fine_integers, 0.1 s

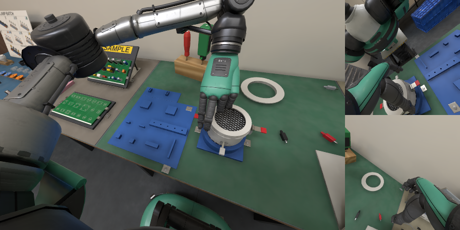R 538 -276 1101, 0 0 -100, 100 0 0, 82, tips 15 -1 125, 21 95 126, 4 95 125, -12 95 122, -27 92 108. L 415 45 913, 2 -4 -100, 100 4 2, 96, tips 15 12 123, 23 -104 125, 6 -106 125, -10 -40 66, -22 -39 60. Base. Head 22 40. Camera 184 32 1182, 53 29 -79, 36 -93 -9
53768,-27589,110112,-22177,-22251,-28,8153,1507,-150,12456,2103,9522,12553,407,9484,12525,-1219,9513,12168,-2698,9247,10793,41456,4502,91303,21431,22398,-189,9600,1496,1218,12301,2342,-10368,12500,647,-10578,12541,-993,-3968,6562,-2159,-3865,5992,0,0,0,3859,6903

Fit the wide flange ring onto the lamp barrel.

53762,-27578,110118,-22177,-22251,-27,8153,1513,-149,12459,2100,9534,12551,403,9487,12577,-1222,9496,12169,-2754,9623,10628,41770,4286,93114,21109,22752,-305,8974,1496,418,12451,2341,-9560,12553,644,-9675,12541,-1000,-3985,6537,-2138,-3860,6001,3,4,0,3852,6902
